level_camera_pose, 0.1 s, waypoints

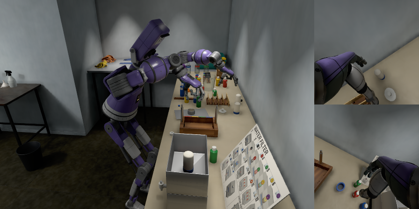R 169 474 1055, 1 100 0, 94 -1 -33, 45, tips 15 17 124, 24 77 126, 6 77 126, -10 40 66. L 494 585 1530, 0 100 0, -99 0 17, 96, tips 15 12 123, 24 -106 124, 6 -106 125, -10 -40 66. Base. Camera 818, -2 43 90, 100 4 0
R542619514501600500594499467045t500500500i500500500m500500500r500500500 L623646633500600500401500517096t500500500i500500500m500500500r500500500 B500500500

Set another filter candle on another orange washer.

R542619514501600500594499467046 L623646632500600500402500518096i500501500m500501500 B500516496
